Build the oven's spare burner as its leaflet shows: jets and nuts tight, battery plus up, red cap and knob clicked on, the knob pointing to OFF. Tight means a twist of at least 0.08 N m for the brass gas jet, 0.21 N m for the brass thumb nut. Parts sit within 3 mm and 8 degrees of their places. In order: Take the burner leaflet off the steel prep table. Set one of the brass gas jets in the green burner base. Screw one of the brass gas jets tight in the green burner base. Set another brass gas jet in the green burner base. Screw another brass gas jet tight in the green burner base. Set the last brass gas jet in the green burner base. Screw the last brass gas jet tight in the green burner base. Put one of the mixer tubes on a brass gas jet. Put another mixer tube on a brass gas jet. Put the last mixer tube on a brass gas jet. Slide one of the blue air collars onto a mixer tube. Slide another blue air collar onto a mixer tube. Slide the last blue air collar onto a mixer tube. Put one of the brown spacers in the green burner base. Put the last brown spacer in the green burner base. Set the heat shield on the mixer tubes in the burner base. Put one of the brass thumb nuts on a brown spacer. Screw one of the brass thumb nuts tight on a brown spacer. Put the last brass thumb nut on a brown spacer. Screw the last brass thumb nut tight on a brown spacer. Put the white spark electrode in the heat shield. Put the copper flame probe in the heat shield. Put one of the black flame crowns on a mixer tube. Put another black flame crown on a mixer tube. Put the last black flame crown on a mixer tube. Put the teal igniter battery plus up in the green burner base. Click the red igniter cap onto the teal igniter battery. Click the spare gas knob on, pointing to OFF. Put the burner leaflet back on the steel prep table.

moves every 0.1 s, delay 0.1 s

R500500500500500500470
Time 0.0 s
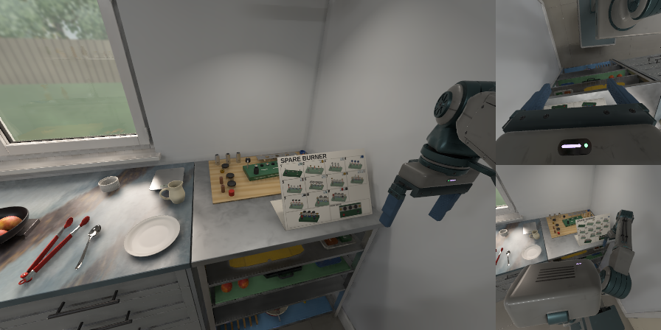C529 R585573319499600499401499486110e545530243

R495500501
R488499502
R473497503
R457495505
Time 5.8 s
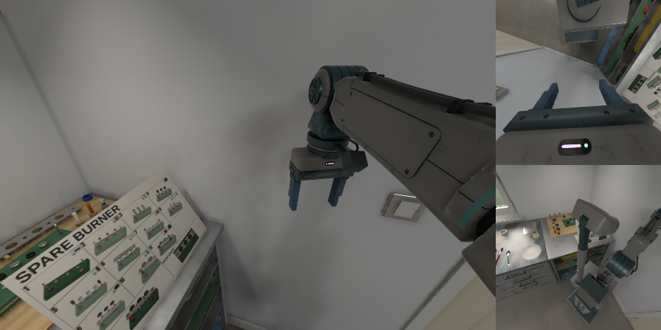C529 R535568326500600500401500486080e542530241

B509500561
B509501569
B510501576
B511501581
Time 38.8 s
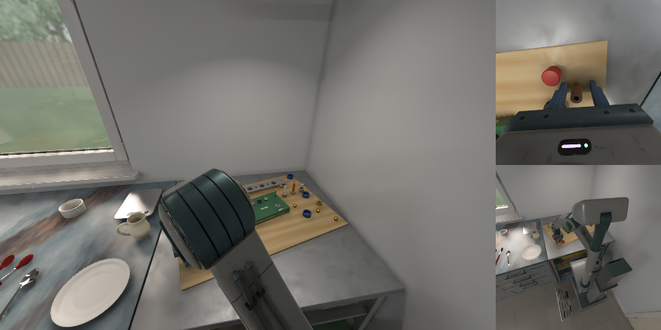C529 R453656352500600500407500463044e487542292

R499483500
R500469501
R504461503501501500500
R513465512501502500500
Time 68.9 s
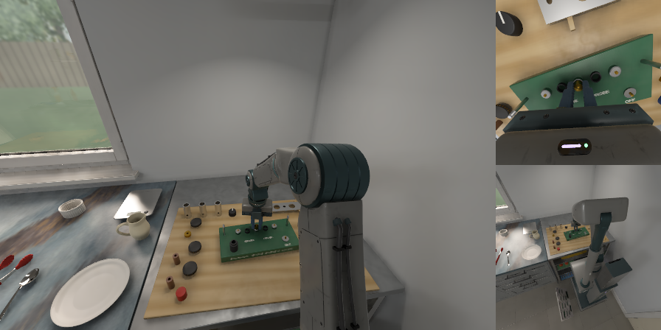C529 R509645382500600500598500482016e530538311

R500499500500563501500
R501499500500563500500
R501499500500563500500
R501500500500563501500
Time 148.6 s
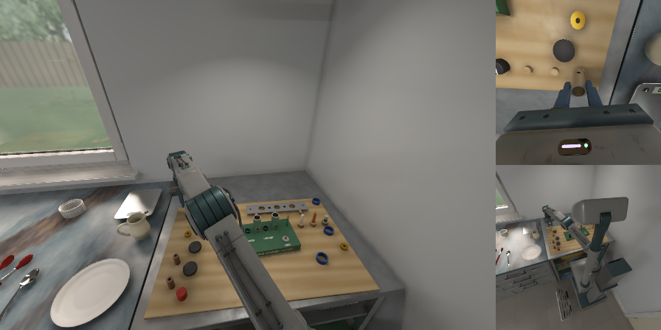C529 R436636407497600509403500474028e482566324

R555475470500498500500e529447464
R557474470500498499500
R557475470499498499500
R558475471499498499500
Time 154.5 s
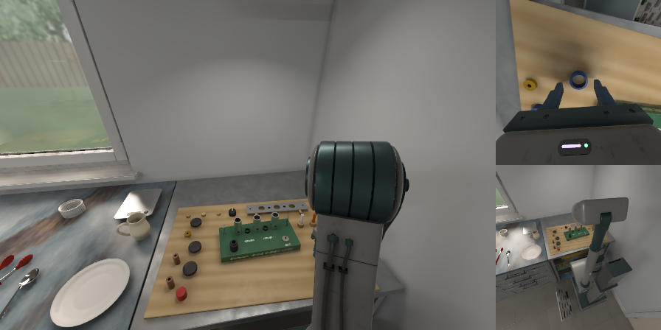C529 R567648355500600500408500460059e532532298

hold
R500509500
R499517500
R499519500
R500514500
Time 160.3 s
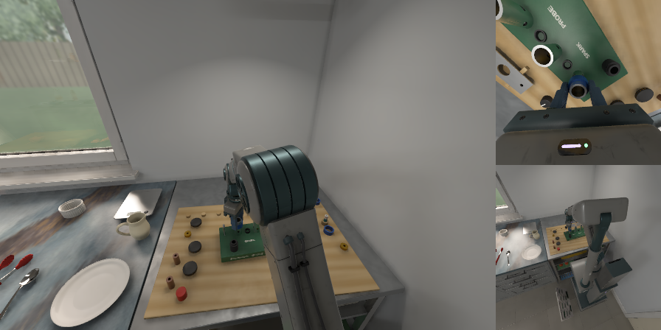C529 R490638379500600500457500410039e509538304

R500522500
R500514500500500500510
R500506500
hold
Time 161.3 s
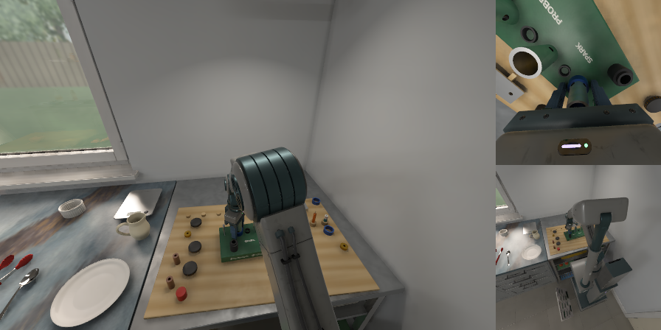C529 R490647379500600500457500410049e507540307

R501455500
R508450501500501500500
R518453501499503500500
R535465503499507500500
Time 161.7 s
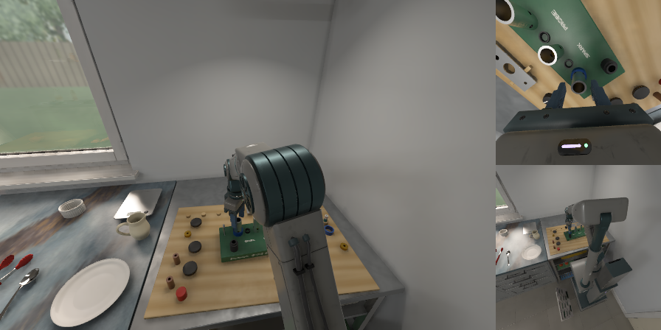C529 R492628379500600501456500410049e513535299

R551480505500509500511
R563496506500511500500e513497499
R568506506500511500500
R568512506499512499500
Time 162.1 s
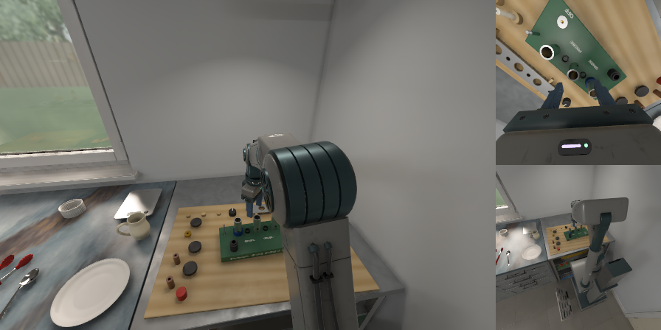C529 R513621381499600500445500416060e518533298

R569512506500513499500
R569512506500513499500
R569511505500513500500
R569512506500512500500
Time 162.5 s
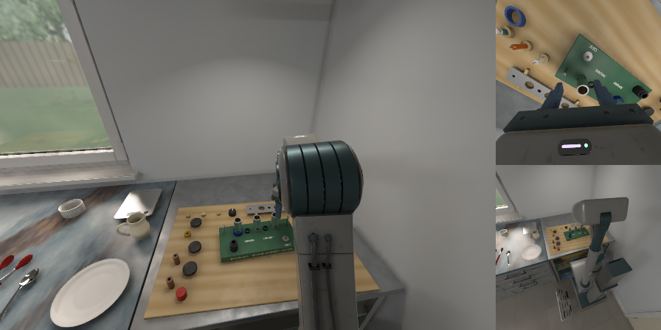C529 R540626383500600500431500427060e524535304

R569512506500512500500
R568512506500512499500
R566514505500511499500
R557521505500509499500e517517527
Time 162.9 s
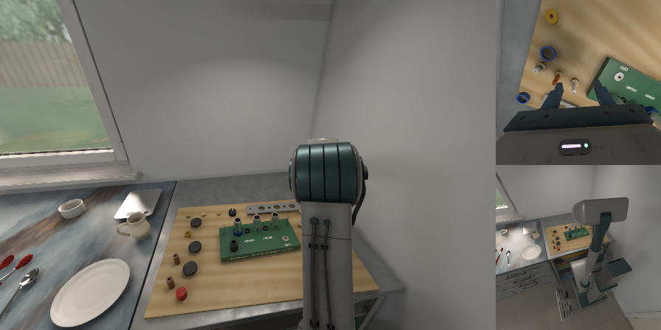C529 R568631385500600499420499440060e533540314

R544528504501507500500e515517525
R527532503501505500500
R515532500500503500500
R506525500
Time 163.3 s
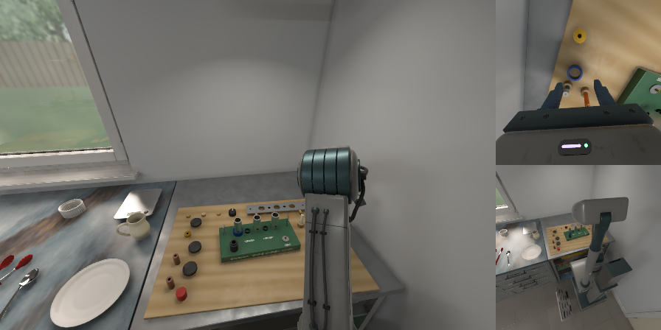C529 R583641386499600500415499447060e537545321

R501517500
R500507500
hold
hold
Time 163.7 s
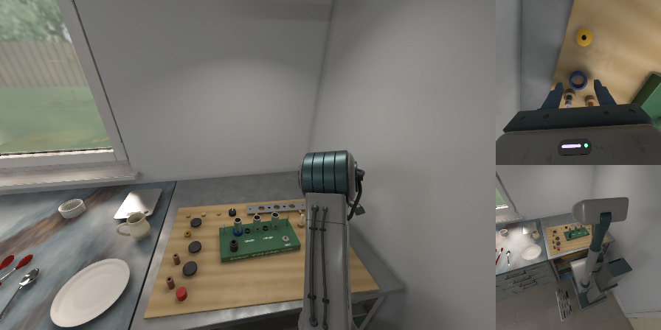C529 R585648387500600500415499448060e538548325

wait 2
R500508500
R500516500
R500519499
R500515500
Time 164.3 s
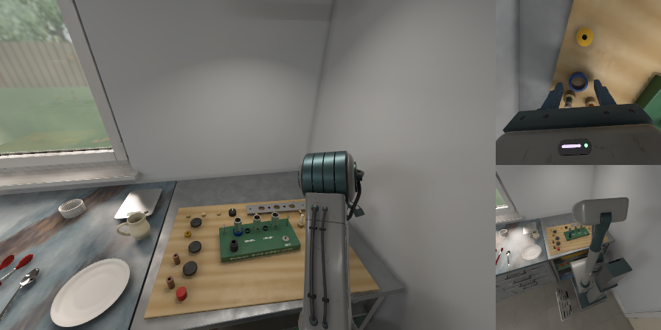C529 R585651387500600500415499448060e539549326

R500508500
R500503500501500499460
R500500500501500499460
R499500500500500500460
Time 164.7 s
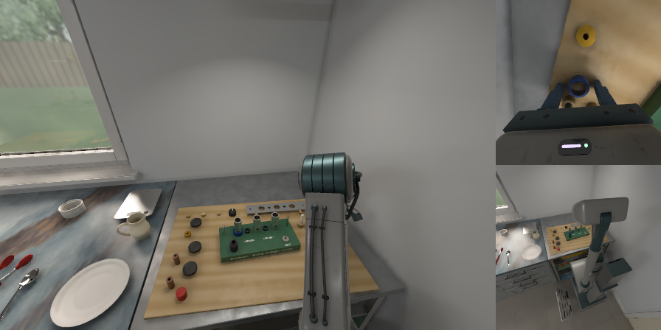C529 R585655386500600500415500448041e539550327

R500500500500500500490
R500499500500500500490
R500492500500500500490
R500483500
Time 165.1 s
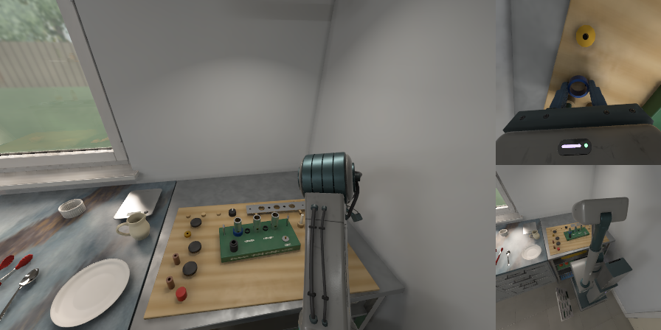C529 R585655386500600500415500448039e539550327

R500468500
R499455500
R492449499500498500500
R482451499501495501500
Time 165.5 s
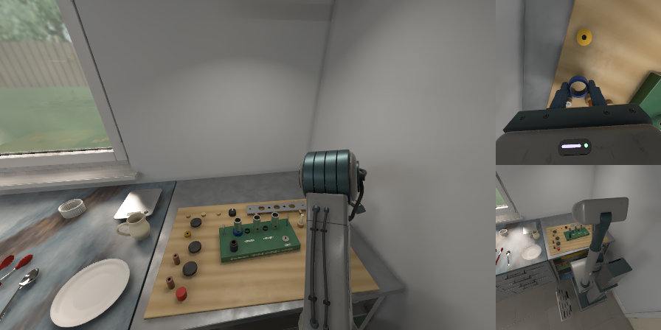C529 R585641387500600500415500448039e537544320

R464461498502491502500e485482474
R448472497503487503500
R436485497503484503500
R432493496503483503500
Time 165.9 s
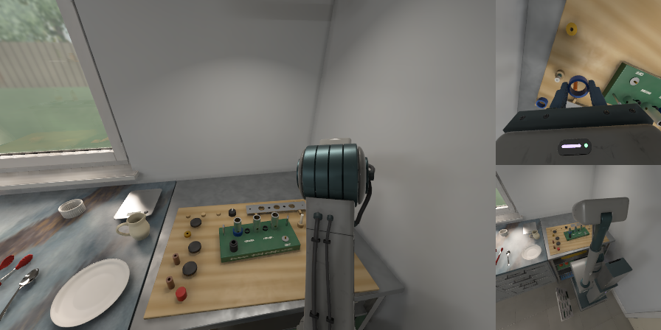C529 R572628386498600503421500438039e533539312

R430498496503482504500
R429499496503482504500
R429499496503483504500
R430499495502484504500
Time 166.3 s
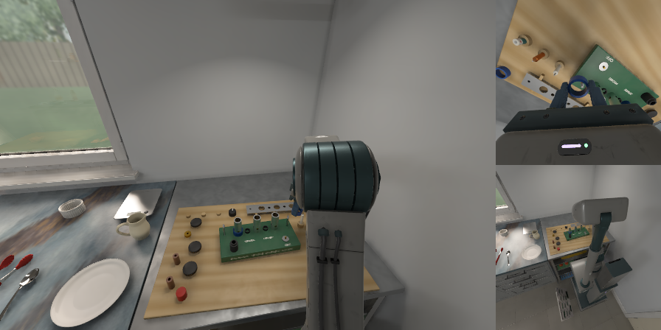C529 R540626384492599507441500419039e527533300

R436499495502487504500
R444499496502490504500
R456500497501493503500
R467502498500495502500
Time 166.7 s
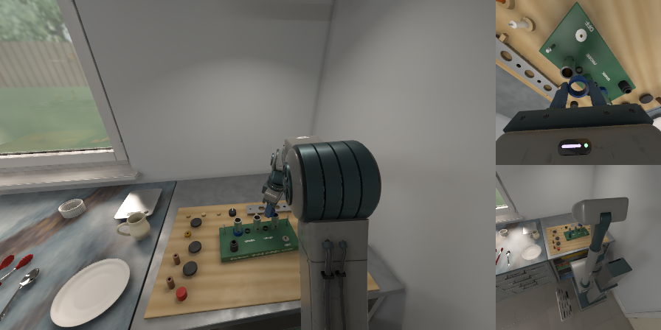C529 R516625382486599508456500410039e523533297

R481506499500497501500
R493509500
R499507500
hold
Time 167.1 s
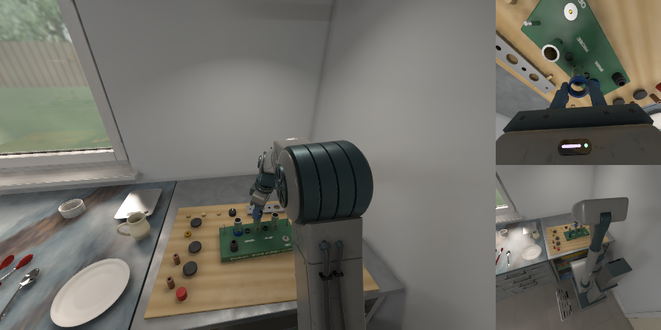C529 R509628382484599507459500409039e522533299

hold
hold
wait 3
R501503499
R502505499500499500500
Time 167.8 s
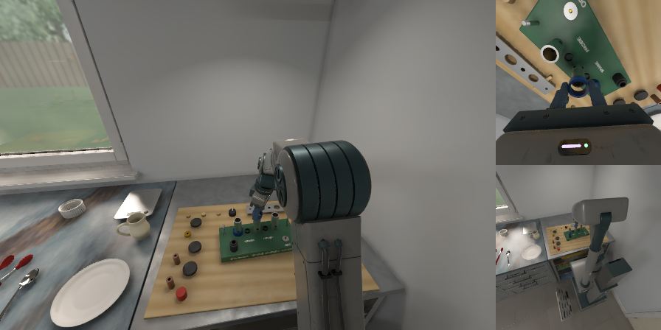C529 R509629382484598507459500409039e522533299

R501505500
R499503501
R498502501500500499500
R499502500499500498500
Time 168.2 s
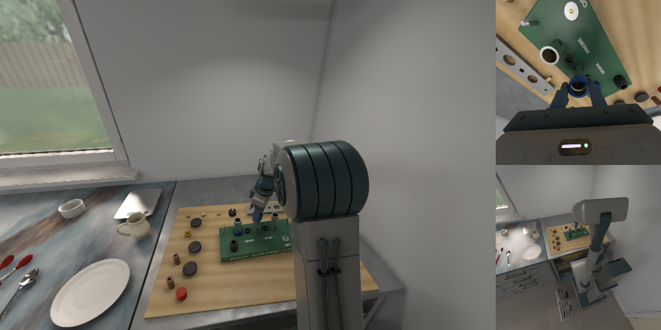C529 R509630382485599507460500409039e522533299

R500503500498500496500
R501503500498500495500e490503503
R500502500499500496500
hold
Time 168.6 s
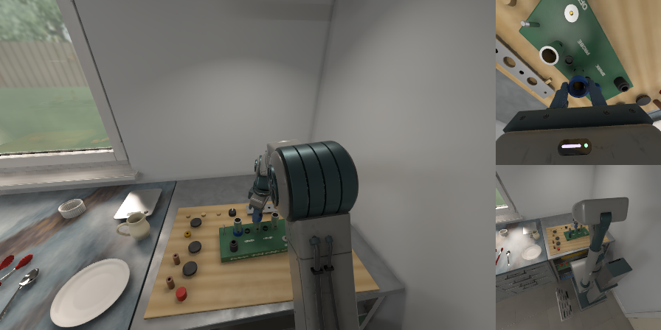C529 R509631382490599505460500409039e519534300

hold
hold
hold
R500502500498500497500
R500505500497500494500
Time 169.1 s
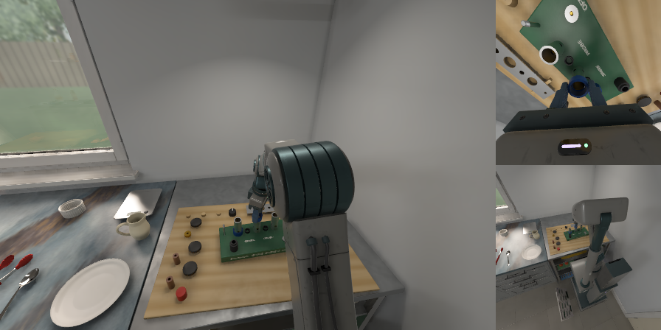C529 R509631382491599505460500409039e518535301

R500509500497500493500
R500512500498500494500
R500516500499500496500
R500521500
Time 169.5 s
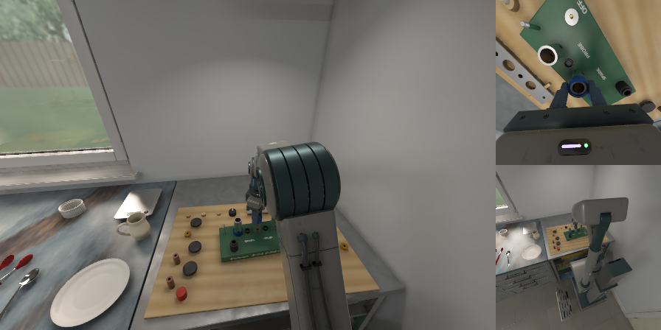C529 R509634382498600501460500408039e516536303

R500526499
R500527500
R500522500
R500514500500500500510
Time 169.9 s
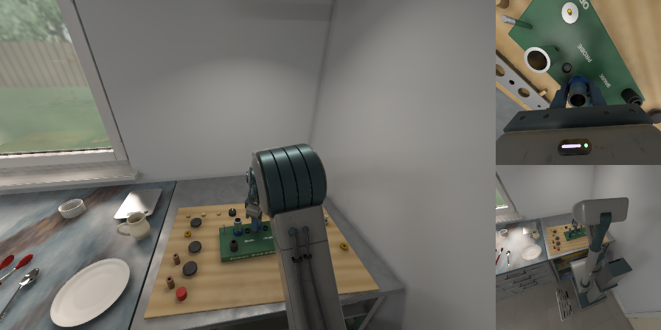C529 R509644382500600500460500408039e513539308

hold
hold
hold
R500500500
hold
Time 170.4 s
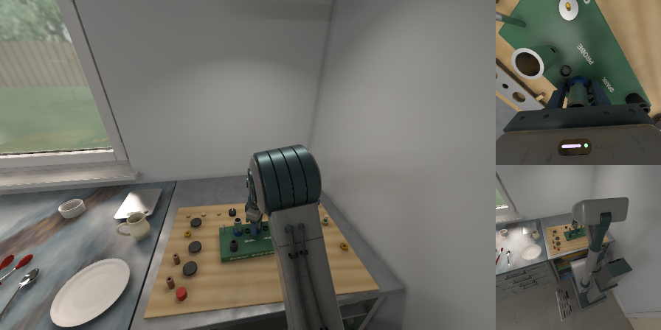C529 R509648382500600500460500409049e513539309

hold
R500493500
R500484500
R500469500
R501459500500501500500
R505452503500504500500
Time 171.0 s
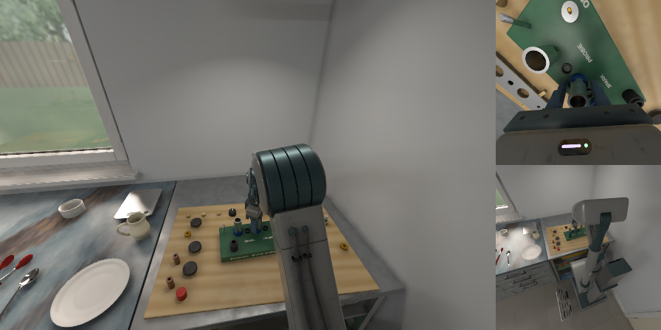C529 R509639382500600501460501409049e515537304

R511454507500509500500
R523466516500520501500
R534480523500531502511
R544498530500539502500
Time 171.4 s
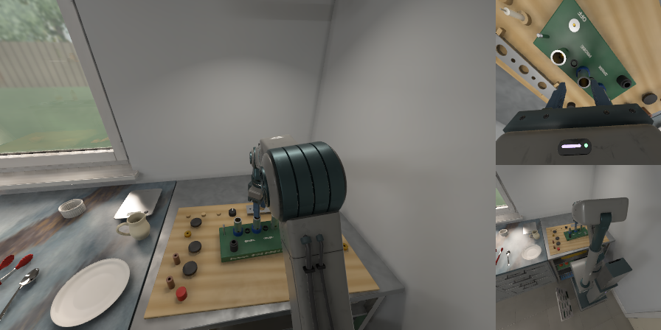C529 R515623386499600501443501418049e518536304

R550510534501542501500
R553518536502544501500
R554519536502546501500e502523538
R554519535502547500500e503527540
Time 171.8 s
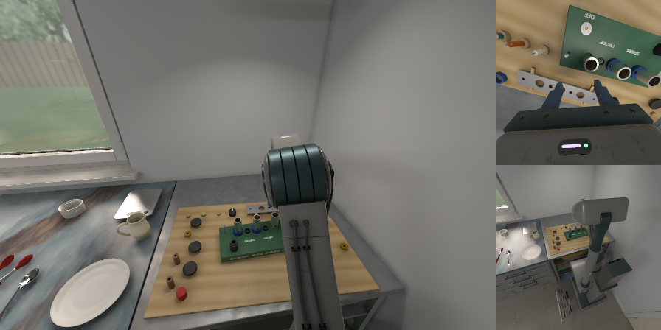C529 R535627400499600503407500464060e519543318

R553519535502547500500e506530540
R554519535503546500500e510534540
R554519535503546500500e514537540
R554519535502543499500
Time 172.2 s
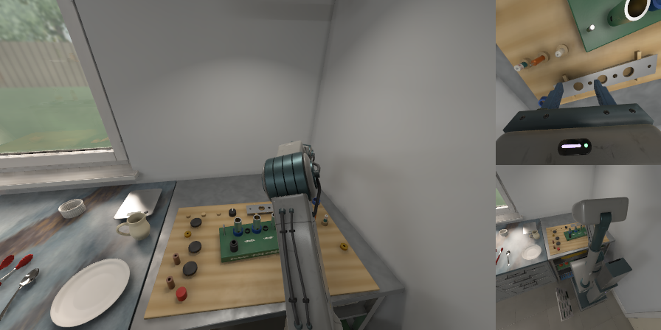C529 R554633412501600505402500521060e521553330

R553519535502540499500
R550518532502534499500
R545516529502528499500
R536513524501521499500
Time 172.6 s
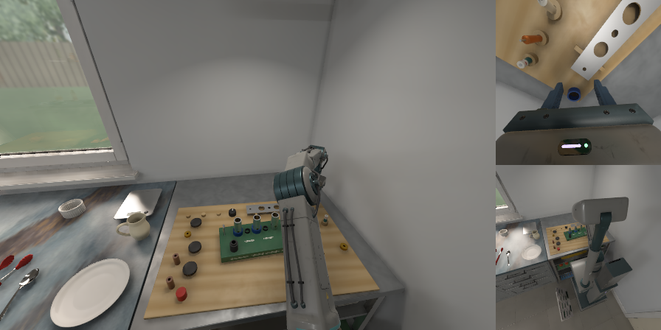C529 R575641426505600505429500570060e531571345

R528512518501515499500
R517511510501508500500
R507509505501503500500
R501506502
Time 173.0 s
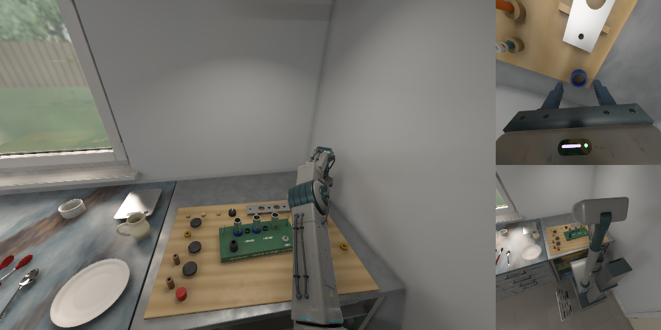C529 R587647433507600504447500585060e543586352

hold
hold
hold
hold
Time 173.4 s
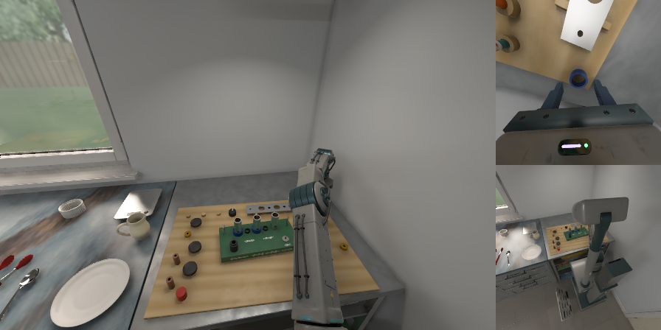C529 R587648434507600505447500585060e543586352

R500508500
R500516500500501500500
R500520500
R499515500
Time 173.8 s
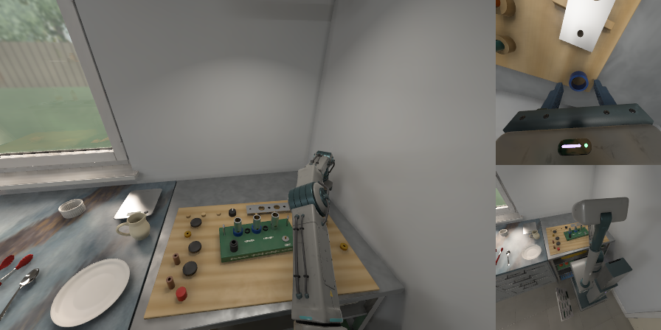C529 R587653434507600504448500585060e543588353

R500508500
R499503500500500500460
R500501500500500500460
R500500500500500500460
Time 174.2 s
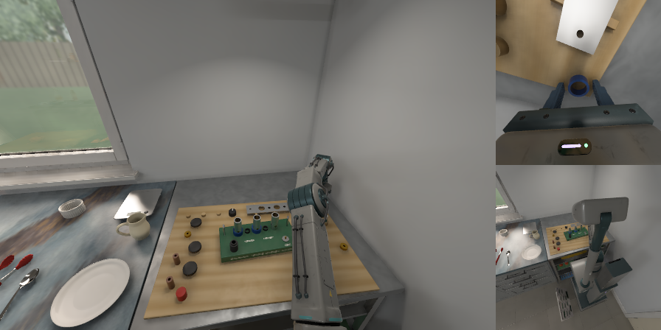C529 R587655434507600504448500585038e542588353

R500500500500500500490
R500499500500500500490
R500493500500500500490
R499484499
R495472496
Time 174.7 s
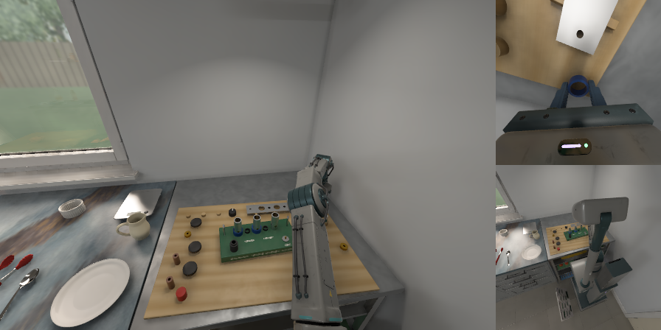C529 R587654434508600504448500585038e543587353

R488463490501500499500
R475463481501499498500e464459481
R463469470502499497500
R455477464501500496500
